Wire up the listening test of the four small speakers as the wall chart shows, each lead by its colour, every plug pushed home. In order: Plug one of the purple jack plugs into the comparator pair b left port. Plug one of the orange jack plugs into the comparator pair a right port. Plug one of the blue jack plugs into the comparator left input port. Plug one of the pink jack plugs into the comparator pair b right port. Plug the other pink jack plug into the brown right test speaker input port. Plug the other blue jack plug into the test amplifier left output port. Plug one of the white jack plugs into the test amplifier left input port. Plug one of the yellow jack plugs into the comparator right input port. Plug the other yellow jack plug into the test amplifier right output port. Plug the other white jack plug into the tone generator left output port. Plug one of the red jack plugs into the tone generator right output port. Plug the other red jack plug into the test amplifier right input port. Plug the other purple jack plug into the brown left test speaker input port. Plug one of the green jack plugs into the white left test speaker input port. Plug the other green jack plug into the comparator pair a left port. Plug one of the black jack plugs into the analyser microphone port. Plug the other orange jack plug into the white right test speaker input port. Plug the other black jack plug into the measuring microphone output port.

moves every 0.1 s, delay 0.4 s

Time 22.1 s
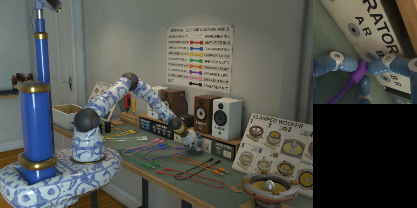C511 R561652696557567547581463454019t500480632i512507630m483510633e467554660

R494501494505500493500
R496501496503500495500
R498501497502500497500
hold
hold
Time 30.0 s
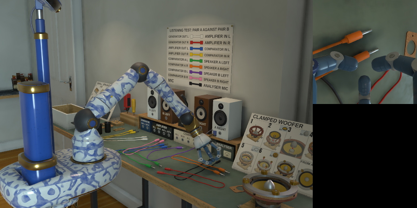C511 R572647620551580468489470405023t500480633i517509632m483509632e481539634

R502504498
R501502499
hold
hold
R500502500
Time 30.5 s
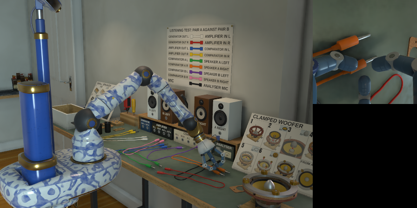C511 R576652617552580470492470405023t500480633i517509632m483509632e485543633

R500505501
R500508501500501499500
R499509501500502499500
R499507501500505500500
R500504500500509500500
R500503499500513500500
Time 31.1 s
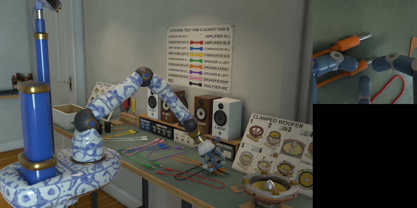C511 R576653617552580470492470405023t500480633i517509632m483509632e486545633

R499501500500516500500
R499500500500517500500e509508494
R500500500500515500500
R501501499500510500500
R500502500500505500500
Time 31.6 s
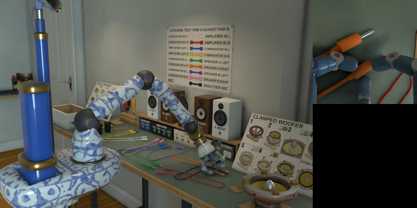C511 R576657617548580464479470407023t500480633i517509632m483509632e488549635

hold
hold
hold
hold
R500501500
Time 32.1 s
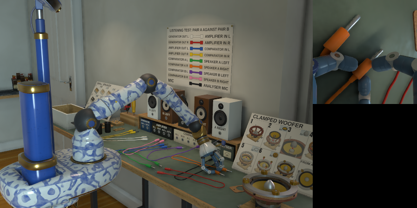C511 R575657616539580454459471414023t500480633i517509632m483509632e491553634

R500502500
hold
hold
hold
hold
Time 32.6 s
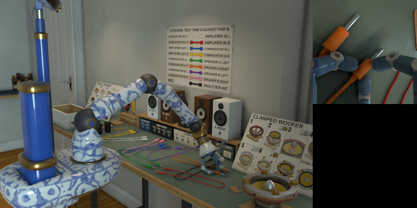C511 R575657616539580454459471414023t500480633i517509632m483509632e491553634

R500501500500500501500t500500499
Rt500503499i498499500m502499500
Rt500505500i496498500m504498500
hold
Rt500504500i496498500m504498500
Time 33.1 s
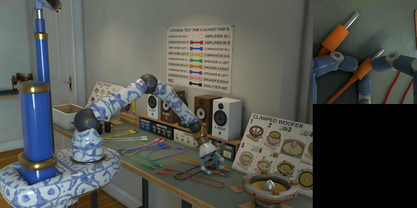C511 R575658617539580454459470414022t500481633i517509632m483510632e491553634

Rt500499500i496498500m499500500
Ri498499500m499500500
Rt500502499i497498498m503497498
Rt500505498i496497497m506496497
hold
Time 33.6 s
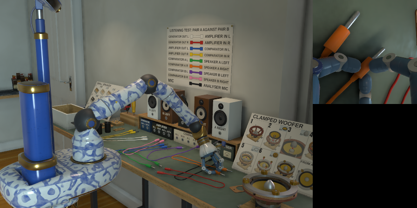C511 R575658617538580454459470414015t500485633i513507633m486509633e491553633

hold
hold
Ri497499499
hold
hold
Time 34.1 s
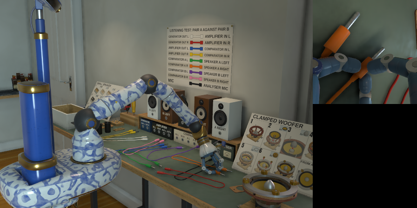C511 R575658617538580454459470414012t500485633i511506631m487509633e491553634

R500498500t500505497i497498499m506495496
R499495500m507495496
R496490502500498500500i498499499m506495496
R493486505500496500500t500504498i499500500m505496497
R489482508499493500500
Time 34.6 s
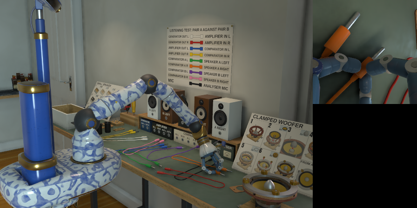C511 R575658617538580454459470414011t500485633i509505630m487509633e491553634

R484479511499491500500
R479477515500488500500
R475475517500486500500
R473475519499484500500
R471476521499482500500t500504497m505495496
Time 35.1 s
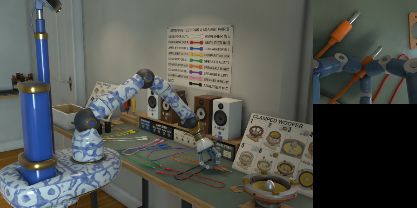C511 R571651619542580457466470411010t500486633i508505630m487509633e487547634

R470477522500482500500i498499499m506494495
R470477522500482499500t500505497
R473481524499482499500
R477486526499482500500
R482493528500482500500
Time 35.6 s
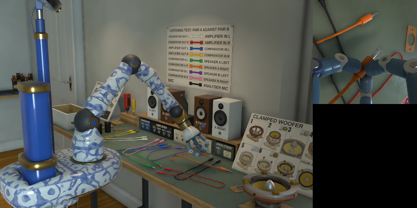C511 R557637630554579471494469405010t500486633i508505630m488509633e471530634

R486499529500483500500
R491504528500485500500t500504497i499500500m505495496e486504517
R496507526500487499500i500500501m504495496e486510524
R497509526500487499500e494509517
R497514528500486500500e515504497
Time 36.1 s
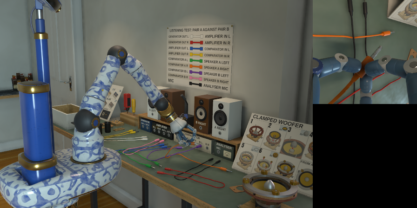C511 R545630645562578491526469409010t500486633i508504630m488509633e456520633

R499517534500483500500i499500500m505495496e530503484
R502516539501482499500i499499499e534506483
R501517541502481499500t500505497i498499499m506494495e533510487
R501517541502481499500e532513490
R501518540501481499500
